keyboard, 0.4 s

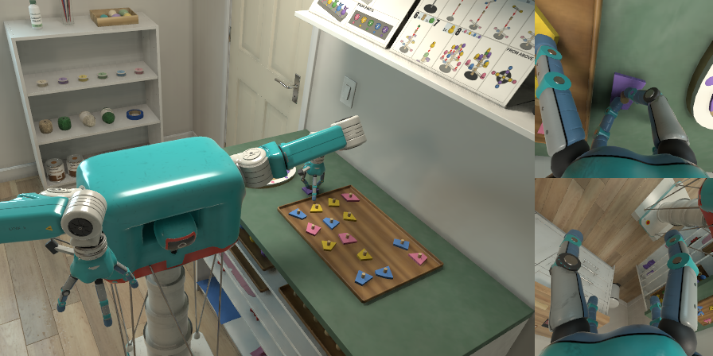R -278 772 650, 0 100 0, 87 0 49, 126, tips 0 -73 123, 72 0 123, 0 72 123, -72 0 123. L 270 1069 1509, 0 100 1, -100 0 -2, 7, tips 0 10 123, 95 0 110, 0 -10 123, -93 0 111. Base. Camera 1094, 5 57 82, 100 -9 0

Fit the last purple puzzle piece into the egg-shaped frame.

L> a1 r12 w1 x7 thumb 0 5 4 index -5 0 4 middle 0 -9 7 ring 8 0 5
